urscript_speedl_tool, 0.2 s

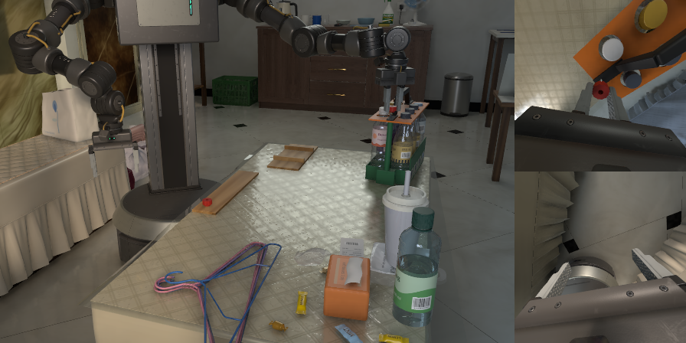R -433 484 1369, 0 100 0, -96 0 -29, 110. L 422 325 1488, 0 100 0, 98 0 18, 27. Base. Camera 584, 0 34 94, 100 1 0

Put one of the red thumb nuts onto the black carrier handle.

speedl(in_tool([0.000, 0.000, 0.000, 0.00, 0.00, 0.00]), a=5) # right
rq_move(0) # right
speedl(in_tool([0.004, -0.002, 0.011, 0.00, 0.00, 0.00]), a=5) # left
rq_move(206) # left
set_base([0.000, 0.000, 0.00])
